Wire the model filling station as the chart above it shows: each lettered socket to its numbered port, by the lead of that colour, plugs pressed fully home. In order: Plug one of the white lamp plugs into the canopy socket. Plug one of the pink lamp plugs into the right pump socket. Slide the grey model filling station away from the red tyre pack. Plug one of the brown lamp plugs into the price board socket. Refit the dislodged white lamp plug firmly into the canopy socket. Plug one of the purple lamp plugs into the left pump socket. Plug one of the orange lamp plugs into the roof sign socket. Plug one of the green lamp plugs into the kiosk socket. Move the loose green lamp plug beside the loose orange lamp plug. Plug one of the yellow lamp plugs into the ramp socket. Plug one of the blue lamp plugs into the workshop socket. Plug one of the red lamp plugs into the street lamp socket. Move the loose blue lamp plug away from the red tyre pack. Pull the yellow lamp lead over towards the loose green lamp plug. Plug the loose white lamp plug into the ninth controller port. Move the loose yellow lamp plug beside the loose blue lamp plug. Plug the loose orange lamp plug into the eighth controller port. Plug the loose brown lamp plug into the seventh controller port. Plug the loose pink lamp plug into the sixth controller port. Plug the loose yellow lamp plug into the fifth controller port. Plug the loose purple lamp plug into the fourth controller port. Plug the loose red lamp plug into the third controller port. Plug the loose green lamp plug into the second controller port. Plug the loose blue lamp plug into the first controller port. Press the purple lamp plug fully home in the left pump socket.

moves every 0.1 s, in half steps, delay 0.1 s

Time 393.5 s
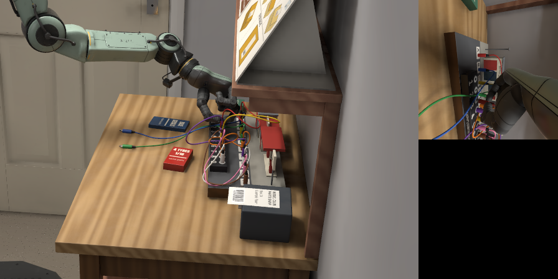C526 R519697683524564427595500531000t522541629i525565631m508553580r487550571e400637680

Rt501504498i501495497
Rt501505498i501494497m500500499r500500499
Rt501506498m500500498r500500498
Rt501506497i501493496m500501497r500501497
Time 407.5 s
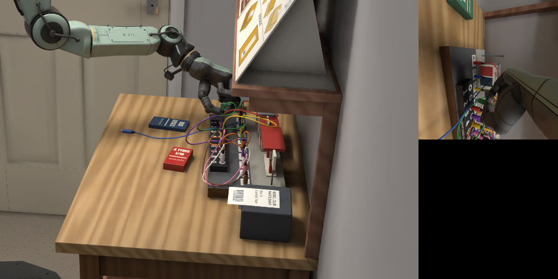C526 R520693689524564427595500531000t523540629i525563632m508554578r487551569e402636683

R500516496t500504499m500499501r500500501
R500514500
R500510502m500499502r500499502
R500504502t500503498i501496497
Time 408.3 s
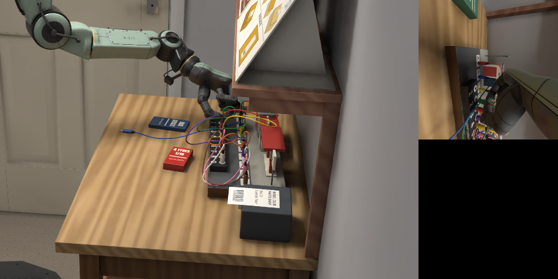C526 R519697689524564427595500531000t522540629i525563631m508553580r487550572e403636683

R498502508
R498500508
Rr500500501
R500502502
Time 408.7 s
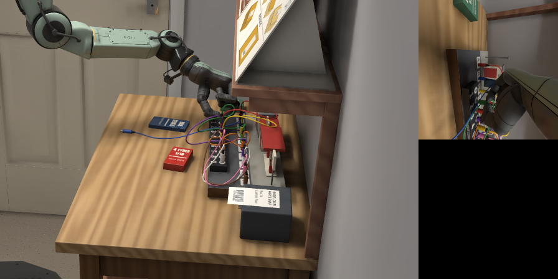C526 R519697691524564427595500531000t522540629i525563631m508553581r487550572e403636684

hold
hold
hold
Rt501506498i501495497
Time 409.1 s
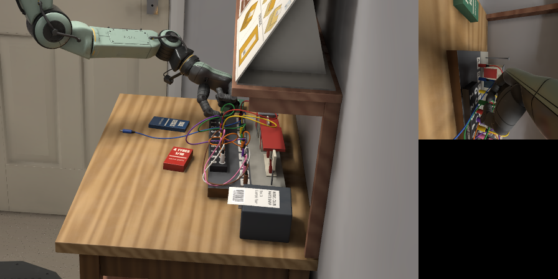C526 R519697691524564427595500531000t522540629i525563631m508553581r487550572e403636684

Rt502510496i502491495
R500504500t502516493i503486491m500500499r500500499
Rt503521489i504481487m500501498r500501497
R500506500t503522488i504480485m500501497
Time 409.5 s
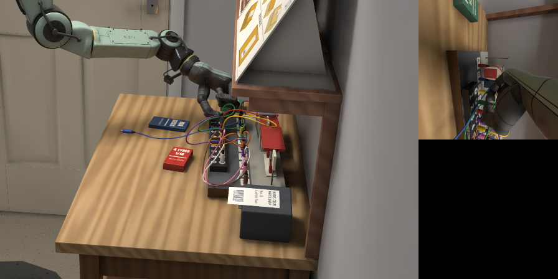C526 R519697691524564427595500531000t522540629i525563631m508553580r487550572e403635684

R500506498m500501497r500501497
R498506498m500501497
R498508498r499501498
hold
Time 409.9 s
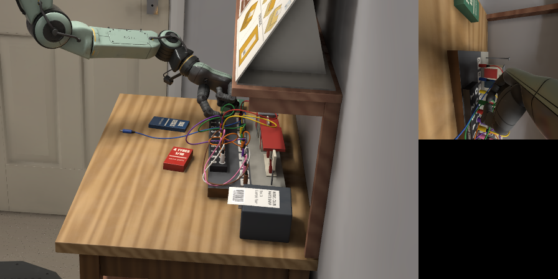C526 R519698691524564427595500531000t521540629i525564631m509554577r487551568e403635684

hold
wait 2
R500508498
R498512498
R496514496
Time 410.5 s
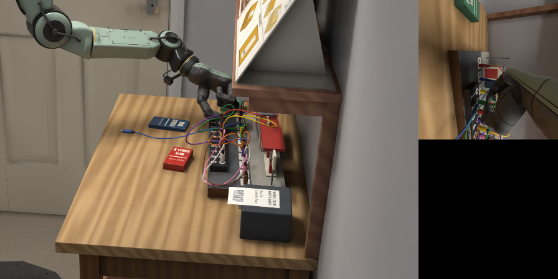C526 R519698691524564427595500531000t521540629i525563631m509554576r486552567e403635684

R496518496
R496522496
hold
R498516496
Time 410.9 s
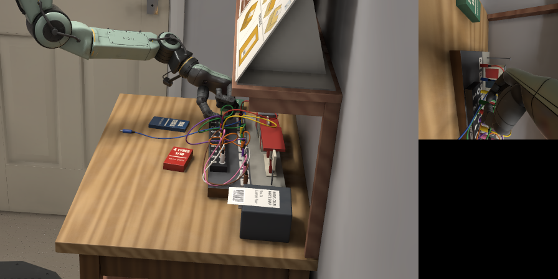C526 R519700691524564427595500531000t521540629i525564631m509554576r486552567e403635684

hold
hold
R498508498500500500500t504517492i503484490
R500502498t501506497i501494497
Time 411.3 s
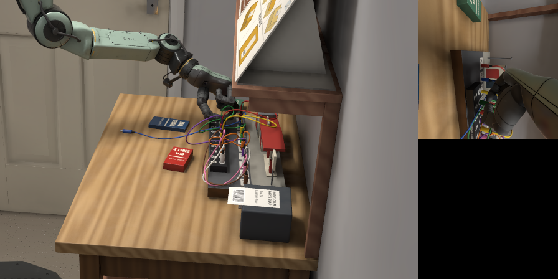C526 R519700691524564427595500531000t520540629i525564631m509554576r486552567e403635684

R500500498t500499500i500501500
R498500500
R498494504t500498500i500501500
R498488508i500501500
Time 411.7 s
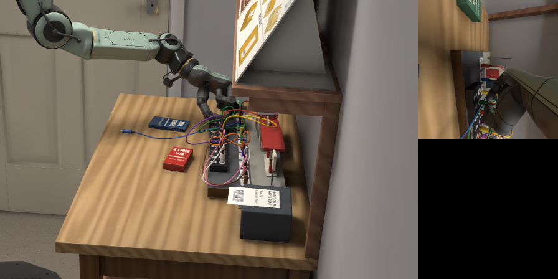C526 R519700691524564427595500531001t520540629i525565631m509554576r486552567e403636684

R496480516t500497500i499503500m500500501r500500501
R492472520t501495500i499510499m500499506r500498505
R490466526t501492500i498512499m500500507r501497508
R491460532t501491500i498513499m499500507r501497508
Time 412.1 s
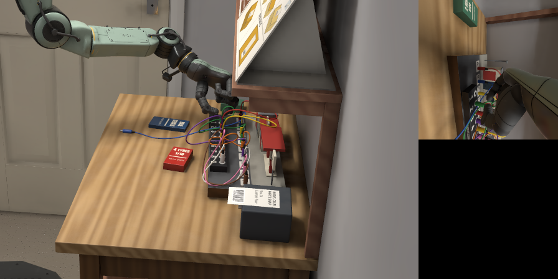C526 R517694695524564427595500531008t521535629i524571631m509554580r486550571e401636685

R489454534t501490500i499511500m499500506r500499506
R485452536502500500500t501494500i499507500m500499505r500500504
R474460524510492504500t501498500m500499504r500500503
R462468511518484508500t500501500m500499503
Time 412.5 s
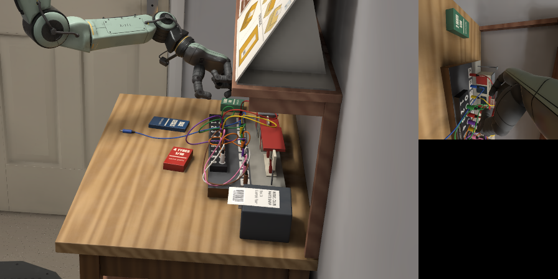C526 R515686702525565428595499532024t522526629i523584631m508553587r486548578e400636686

R454480499524478512500t500503500
R452492495528474515500
R454498491530472515500
R458504491530472517500
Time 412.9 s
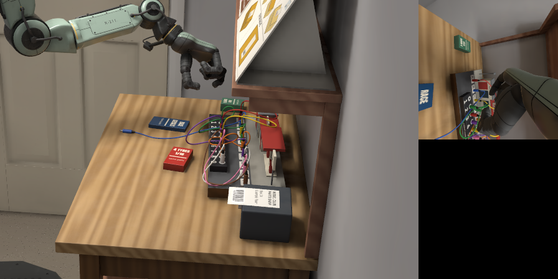C526 R504681704529580448587500549021t522528629i522585631m508552590r487548580e385641675

R458508491528474519500
R458510489526474522500
R458514487526472524500
R458518487526472526500
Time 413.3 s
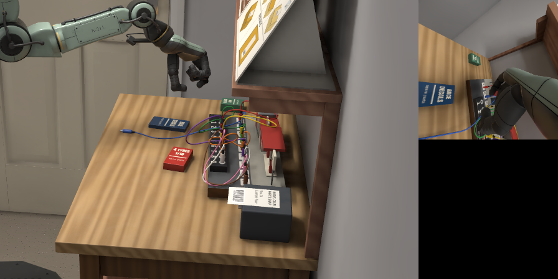C526 R494684703525593472575500567021t522528629i522585631m508552590r487548580e379641670

R458522487527470528500
R450530485529466535500
R444538483529460543500
R442542483527458548500
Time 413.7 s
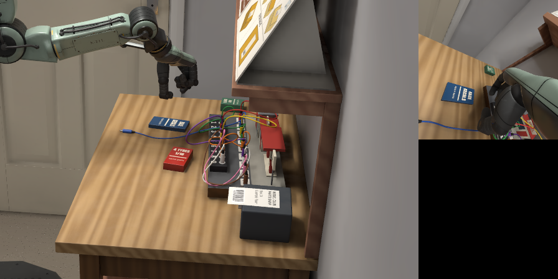C526 R484689701510599493558500581021t522528629i522585631m508552590r487548580e380641669

R442546485525460550500
R446548487519462546500
R452546491513466542500
R458544493509472536500
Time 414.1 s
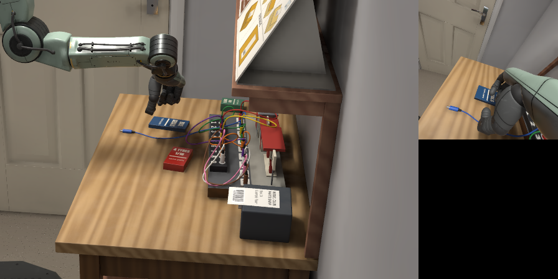C526 R470698699476597508530500595021t522528629i522585631m508552590r487548580e394639667

R464540497504480526500
R472532499502488516500
R486516498
R494506498
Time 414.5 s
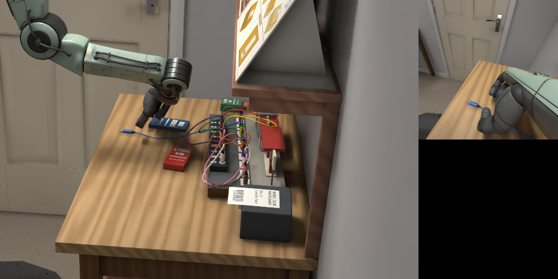C526 R461707698456589507514500599021t522528629i522585631m508552590r487548580e403637667

hold
hold
hold
R488512504t500502500i500497500
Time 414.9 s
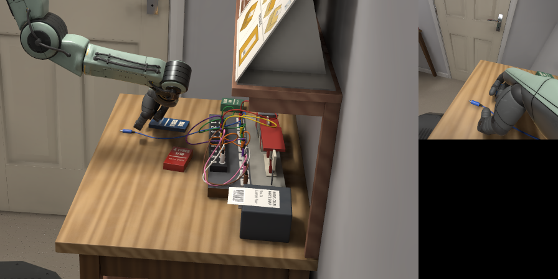C526 R460707698455589506514500599021t522528629i522585631m508552590r487548580e403637667

R476526508t500504500i501495500
R472530511i501495500
R474528510t500503500i501495500
R482528506500500502500t500502500i500495500
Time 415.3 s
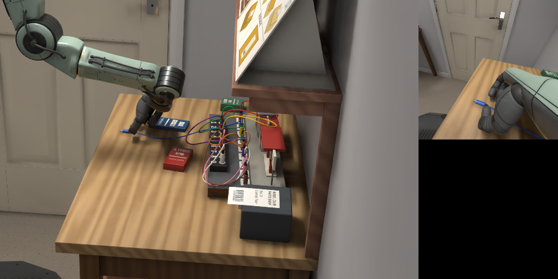C526 R455713700455589506514500599015t522532629i523579631m508552590r487548580e399638668

R492528500t500502500i500495500
R500516500t500503500i500495500
Rt500503500i501495500
R500500500t500504500i501495500
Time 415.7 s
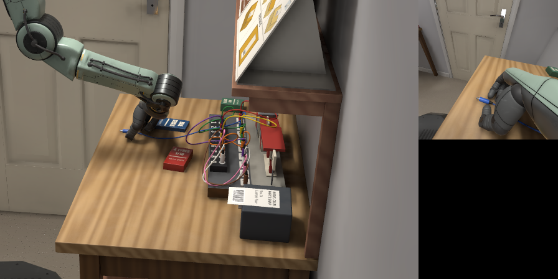C526 R454717700454589506514500599009t522535629i524574631m508552590r487548580e400638668

Rt500504500i501495500
Rt500504500i500495500
R500500500i500495500
Rt500504500i501495500
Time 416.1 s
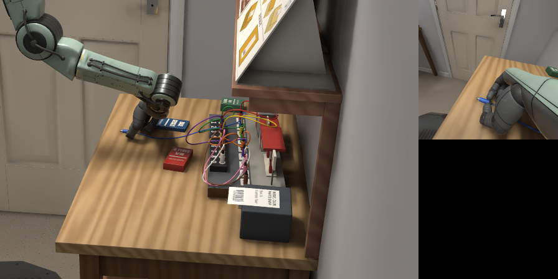C526 R454717700454589506514500599002t523539629i525568631m508552590r487548580e400638668

Rt500504500i501495500
Rt500500499i500499499
Rt500502498i500498498m500500498r500500499
Rt500503497i500497497m500500496r500500496
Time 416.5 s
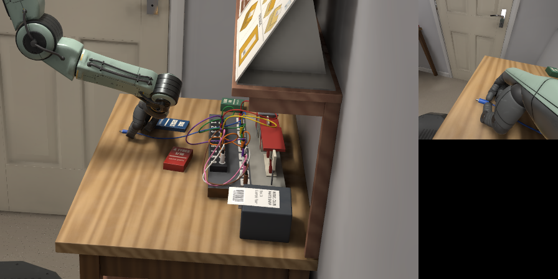C526 R454717700454589506514500599000t522540629i525565631m508552589r487548579e400638668

Rt501505498i501496498
Rm500500496r500500496
Rt500503499m500500496r500500497
Rt500502500i500497499m500500496r500500497
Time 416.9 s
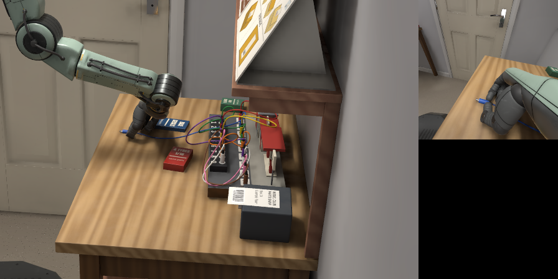C526 R454717700454589506514500599000t523541628i525565631m508552585r487548575e400638668

Rr500501498
R500496500t500503499m500500498r500501498
R502490500498500498500r500501498
R508474498498506494500t501505498i501496498m500501498r500501498
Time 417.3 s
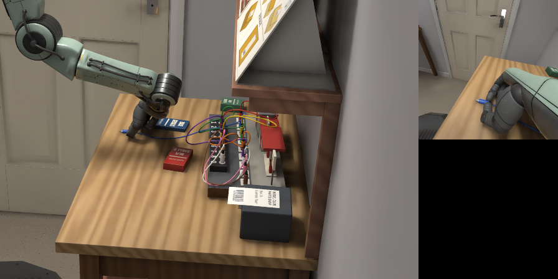C526 R454716700455589506514501599000t522541629i525565631m508553581r487549572e399638668

R518458496498516488500
R528448495496524480500
R536446493494530476500i501495497m500500498r500501499
R546446493489536470500t501506498i501494497m500500497r500501498
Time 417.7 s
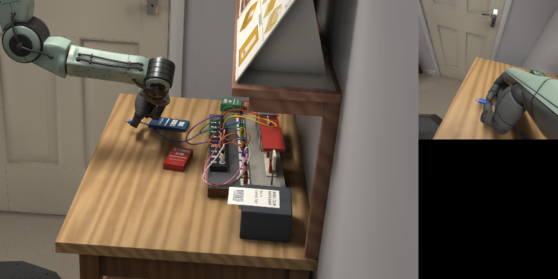C526 R459707699466594509528501596000t523541629i525565631m508554579r487550570e392640668

R556444495483542464500t501507497i501493496
R562442497479546462500t501508497i501492496r500501498
R568442499473546460500
R572448501471544461500i502492495m500501499
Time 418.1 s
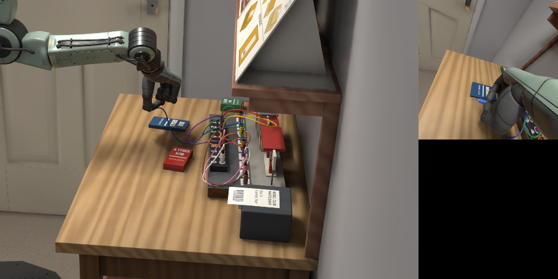C526 R473695698494600502557502582000t523542629i525565631m508553577r486552568e379642668

R570460505471538467500
R566468505469534471500
R564474505469530473500
R562480507470526475500
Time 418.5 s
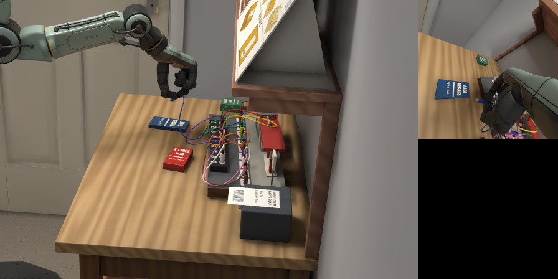C526 R489686697515596478579502562000t523542629i526565631m508554576r486552568e376642669

R564484509468524477500
R566490509466524479500
R568498509464522479500
R568504507464520481500
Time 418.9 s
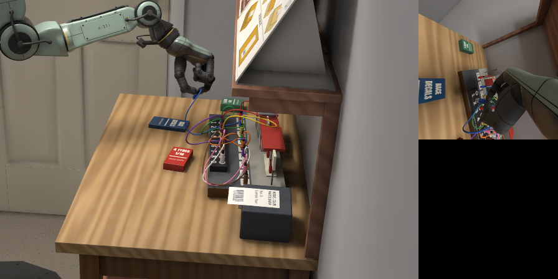C526 R503683698523585452589502545000t523542629i526565631m508554576r486552568e385641674

R562514505468518485500
R556524503472516487500
R546532499478510490500
R530538495484506494500
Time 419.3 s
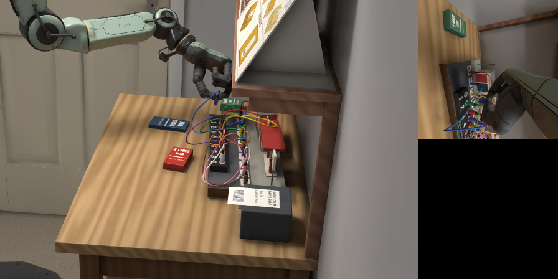C526 R516687697523569431595501532000t523542629i526565631m508554576r486552568e398637683

R516532494
R506518496498500498500
R502506498t501507497i501493496
Rt500504498i500495497
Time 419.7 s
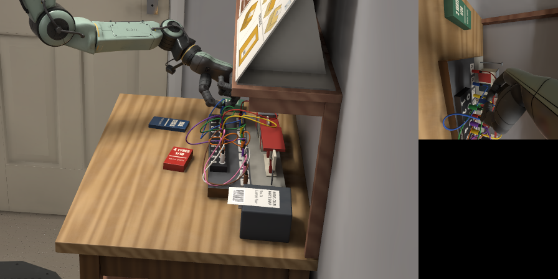C526 R520692696523564427595500530000t523542629i526565631m508554576r486552568e404635686

Rm500499501
Rm500499502r500499501
Rt501504499r500499502
R502508498i501496498m500500502
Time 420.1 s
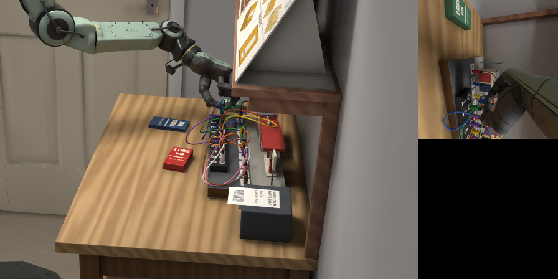C526 R520692696523564427595500530000t523541629i525564631m508553577r487551568e404635686

R504522498t501503499m500500502r500499502
R504526500
R502520502m500500502r500499502
R500512502
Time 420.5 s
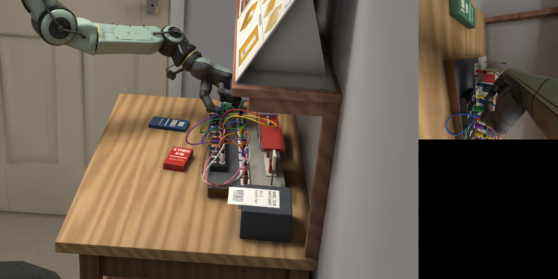C526 R520696696523564427595500530000t523541629i525564631m508553579r487550570e406634687

R500506502
R498504502m500499501
hold
R498502504
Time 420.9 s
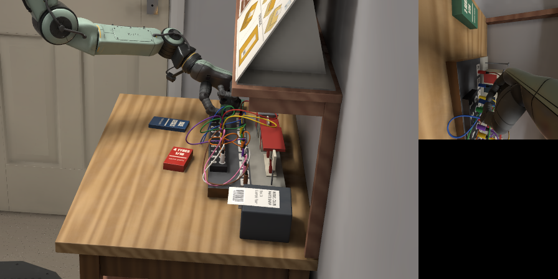C526 R520698696523564427595500530000t523541629i525564631m508553581r487550572e406634687

R496502506
R496500506t501504498i501495497m500501499r500501499
R496500506t501505498m500501498r500501498
R496502506m500501497
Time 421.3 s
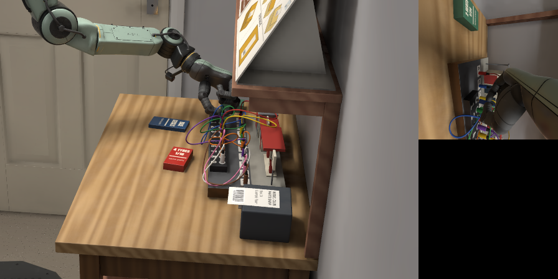C526 R519698698523564427595500530000t523541629i525565631m508553580r487551571e406634687

Rt500503499i500497498m500500499
Ri500496497r500500501
Rt501504498i501495497
Rt501503499i501496498m500500501
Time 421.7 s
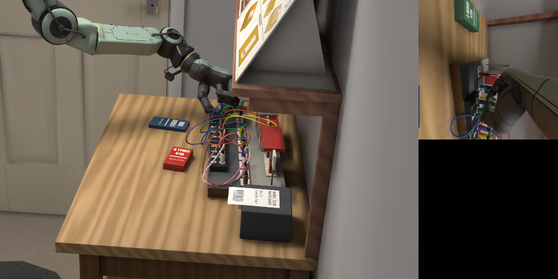C526 R519698698523564427595500530000t523541629i525565631m508553579r487551570e406634688

Rt501505498i501494497m500500502r500499501
Rt501509496i502491494m500500501
Rt501511495i502490493m500500499r500500499
R498502500t501512495i502488493m500500497r500501498
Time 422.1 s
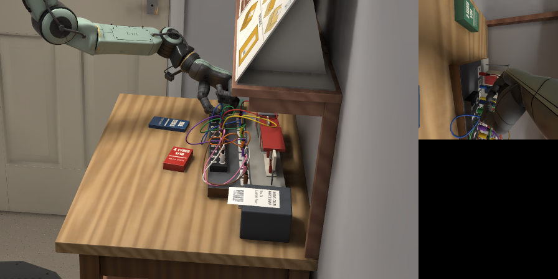C526 R519698698523564427595500530000t523541629i525565631m508553580r487550571e406634688

R498504500t501514494i502487492r500501497
Rt502512494i503489493m500501497
R500506500t502514493i503486491r500501498
R498508498t502515492i501484489
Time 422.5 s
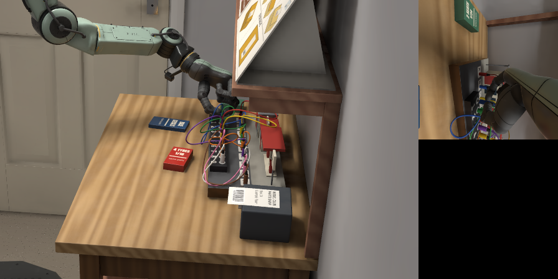C526 R519698698523564427595500530000t523542629i530564631m508554576r487551568e406634688

R496508498t503517491i499483488
R496506498t505520489i503481487
R496508498t505522487i505480485
R496512498
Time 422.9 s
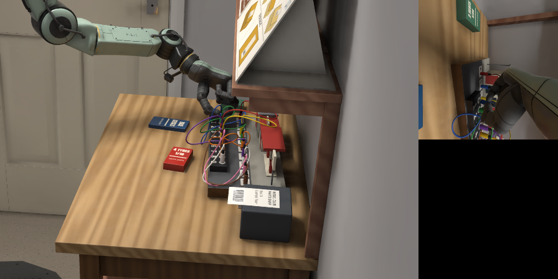C526 R519699698523564427595500530000t522541630i525565631m508554576r486552567e406634688

R496514498
R496518498
R496520498
R496520498
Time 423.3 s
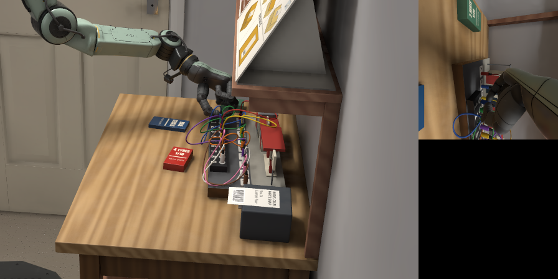C526 R519700698523564427595499530000t521541629i525565631m508554576r486552567e406634688

hold
hold
hold
R498508498t504517491i503484490
R500502498500500500500t501506497i501494497
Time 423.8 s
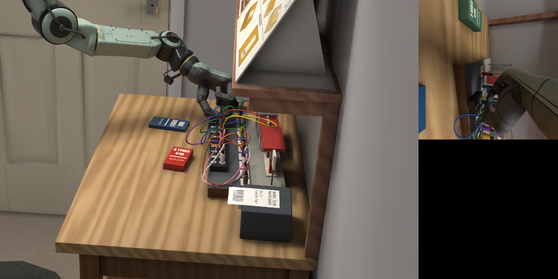C526 R519700698523564427595500530000t521541630i525565631m508554576r486552567e406634688

R500502498t500499500i499500500
R500502500i499501500
R500498500t500498500i500501500
R502494500i500501499
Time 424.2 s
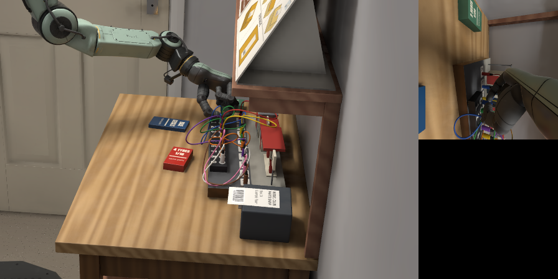C526 R519700698523564427595500530000t521541629i525566632m508554576r486552567e406634688

R502492500t500496500i500503499
R502494502t500494500i499508500m500499504r500499503
R500494502t501494500i499510500m500498508r500499506
R500494502498498500500t501498500i499507500m500498509r500499506
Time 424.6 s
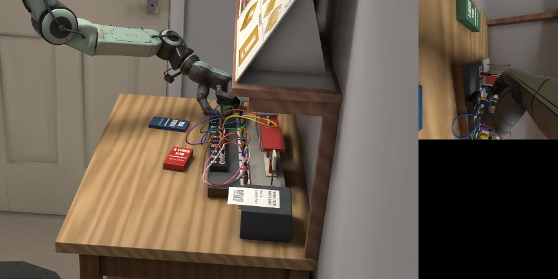C526 R519699698523564427595500530006t521537629i524569631m508554577r487551568e406634688

Rt501501500m500500508r500499507
Rm500500506r500499506
Rr500498505
hold
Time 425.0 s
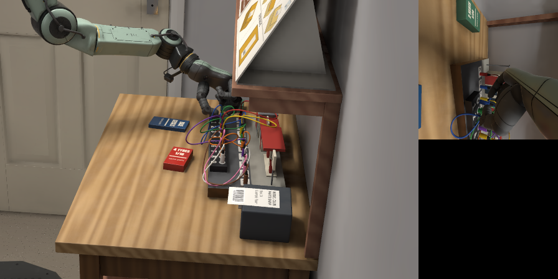C526 R519698698524564427595500531010t522535629i523576631m508552587r487550577e405634688

Rt500502500i500498500
R500498502502502502500t500505500i501495500
Ri501495500
Ri501495500
